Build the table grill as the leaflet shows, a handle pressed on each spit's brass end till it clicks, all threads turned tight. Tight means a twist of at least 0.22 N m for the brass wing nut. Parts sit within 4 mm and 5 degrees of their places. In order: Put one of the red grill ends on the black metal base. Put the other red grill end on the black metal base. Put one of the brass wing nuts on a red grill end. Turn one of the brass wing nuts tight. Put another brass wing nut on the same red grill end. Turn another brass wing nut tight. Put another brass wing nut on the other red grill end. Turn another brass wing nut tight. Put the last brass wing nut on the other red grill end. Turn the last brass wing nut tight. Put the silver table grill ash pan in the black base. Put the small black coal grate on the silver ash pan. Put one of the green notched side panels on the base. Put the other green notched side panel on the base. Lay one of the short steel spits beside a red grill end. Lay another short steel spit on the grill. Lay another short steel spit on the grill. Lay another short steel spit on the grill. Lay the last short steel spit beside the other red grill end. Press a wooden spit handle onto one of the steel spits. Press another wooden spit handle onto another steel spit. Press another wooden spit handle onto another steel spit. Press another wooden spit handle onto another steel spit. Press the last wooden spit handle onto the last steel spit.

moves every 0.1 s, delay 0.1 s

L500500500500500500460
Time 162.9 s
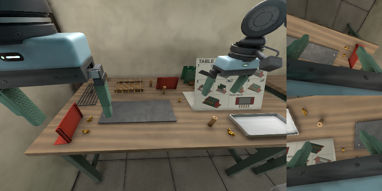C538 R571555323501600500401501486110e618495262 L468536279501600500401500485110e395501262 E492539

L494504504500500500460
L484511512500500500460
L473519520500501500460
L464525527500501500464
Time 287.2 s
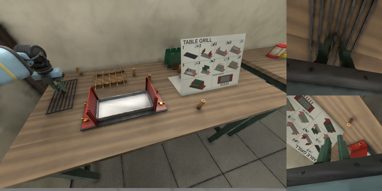C546 R593530309500588547466544417016e640525239 L380600355500600500594500534023e380542277 E500547

hold
hold
L500500500500500500477
hold
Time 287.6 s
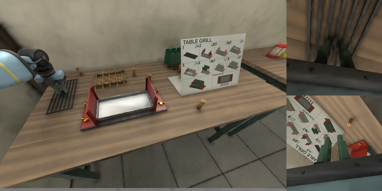C546 R593530309500588547466544417016e640525239 L380602355500600500594500534022e380542277 E500547

L500500500
hold
hold
hold
L501487500
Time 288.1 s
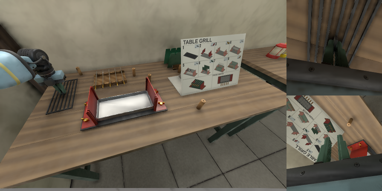C546 R593530309500588547466544417016e640525239 L380602355500600500594500534006e380542277 E500547

L505473499500502500500
L518462496501510500500
L531457492500519500500
L539455491500524500500
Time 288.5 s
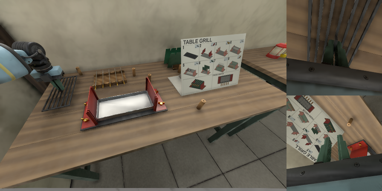C546 R593530309500588547466544417016e640525239 L385591353500600500597500524006e378537276 E500547

L543456490500526500500
L547460489500527500500
L550465488500527499500
L554473487500527499500
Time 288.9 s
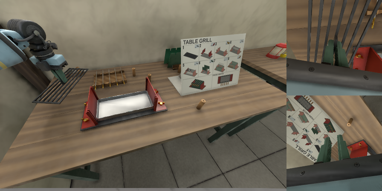C546 R593530309500588547466544417016e640525239 L404573348500600501599501484006e379530276 E500547

L556481486500528500500e512489509
L558489486500527500500e514491510
L560494486500526499500e517495513
L559498486499526500500e521496515
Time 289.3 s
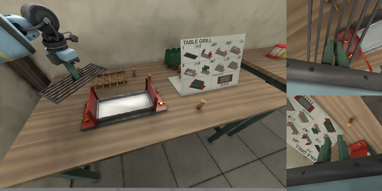C546 R593530309500588547466544417016e640525239 L428567342500600501584500446006e385527280 E500547

L559498486500526500500
L559500485500526500500
L559498485500526499500
L556499486499524499500
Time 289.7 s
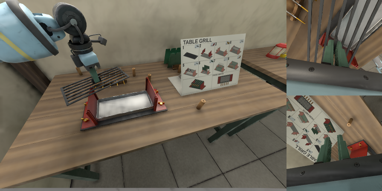C546 R593530309500588547466544417016e640525239 L454567336500600501556500417006e397526288 E500547

L552499487500522500500
L541499490500517500500
L527498494500512500500
L512498497
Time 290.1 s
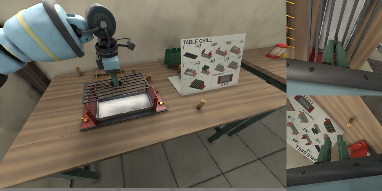C546 R593530309500588547466544417016e640525239 L474567330500600500529500404006e408526293 E500547

L503498499
L500498500500500499500
hold
hold
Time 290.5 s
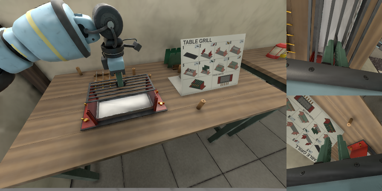C546 R593530309500588547466544417016e640525239 L476567330501600500526500403006e409526293 E500547

L500503498501500496500
L500508497502500493500e484506495
L500513498501500495500e489507497
L499515499500500498500e494508499
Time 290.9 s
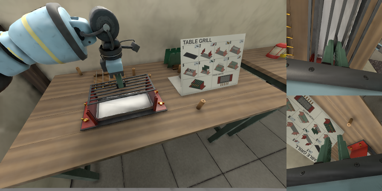C546 R593530309500588547466544417016e640526239 L476569329508600502526500403006e405528292 E500547

R501500500 L495510498e493505498
L491502497
L492498497
hold
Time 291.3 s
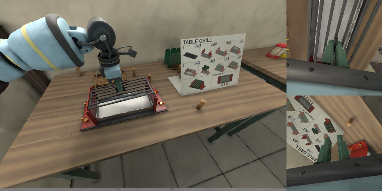C546 R593530309500588547466544417016e640525239 L474573329509600502526500404006e402530291 E500547

hold
hold
L500500500
L503501500
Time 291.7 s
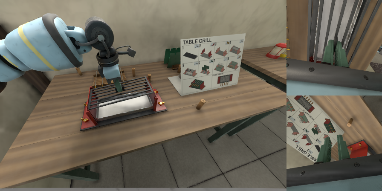C546 R593530309500588547466544417016e640525239 L474573329509600502526500404006e401530291 E500547

L503510500499500502500
L502521500499500503500
L501530501499500504500
L501533500499500504500
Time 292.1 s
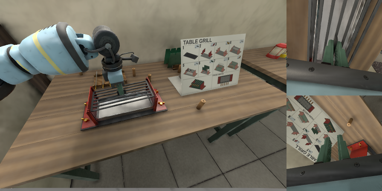C546 R593530309500588547466544417016e640525239 L475582329504600500526499403006e404533293 E500547

L501529500500500503500
L501520499500500503500
L500509499
L500502500
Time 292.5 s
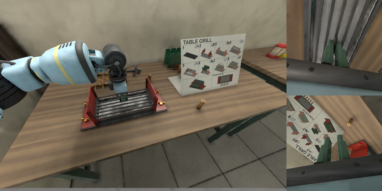C546 R593530309500588547466544417016e640525239 L476592329500600500526500404006e406538294 E500547

hold
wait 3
L500501500
L500504500499500499500
L500505500
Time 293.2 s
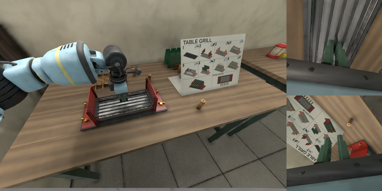C546 R593530309500588547466544417016e640525239 L476592329501600500526500403006e406539294 E500547

L500504500500500500512
L500503500
hold
hold
